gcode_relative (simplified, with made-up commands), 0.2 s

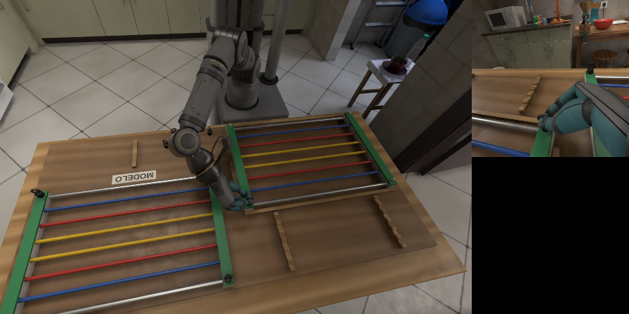R 592 -108 59, 1 77 -64, 98 -12 -13, 0, tips 13 34 105, 15 41 105, 5 37 58. Base. Camera 831 -222 612, -55 16 -82, 19 98 6

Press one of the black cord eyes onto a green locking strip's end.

G91 G1 X-0.4 Y-0.3 Z-0.8 A-0.2 B0.3 C0.0 S0.2
